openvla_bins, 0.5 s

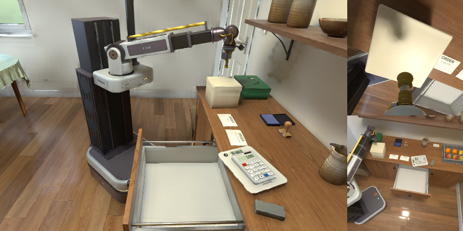R 304 -278 1209, -3 87 50, 67 39 -64, 40. Camera 806, 3 -87 -50

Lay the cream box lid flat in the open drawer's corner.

126 173 153 128 129 129 255
